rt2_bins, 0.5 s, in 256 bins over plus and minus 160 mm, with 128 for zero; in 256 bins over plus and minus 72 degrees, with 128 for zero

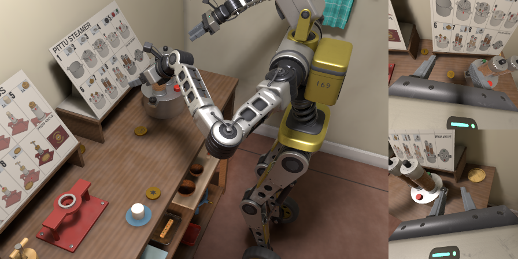R 507 -137 250, 70 41 -59, 50 -86 0, 36. L 506 298 309, 79 -14 -59, -17 -99 0, 80. Base. Camera -80 1208 1051, 29 -68 -68, -92 -40 1

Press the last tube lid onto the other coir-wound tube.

1 128 128 128 128 128 128 171 128 128 128 128 128 128 69 128 128 128
